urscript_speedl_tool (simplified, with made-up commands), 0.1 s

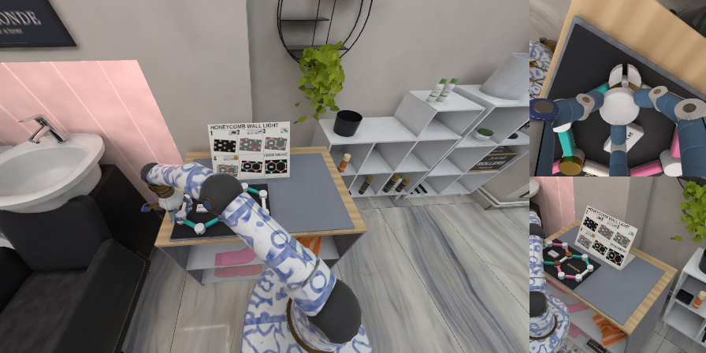R -364 674 404, 1 100 0, -7 0 100, 34, tips 0 -24 145, 23 13 146, -21 13 146. Base. Head -4 47. Camera 749, 0 73 68, 100 0 0

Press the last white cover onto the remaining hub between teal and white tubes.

speedl(in_tool([0.047, -0.002, 0.059, 0.00, 0.00, 0.00]), a=5)
rq_move(221)
set_thumb([0.000, 0.000, 0.000])
set_index([0.000, 0.000, 0.000])
set_middle([0.000, 0.000, 0.000])
set_base([0.000, 0.000, 0.00])
set_head([0.00, 0.00])
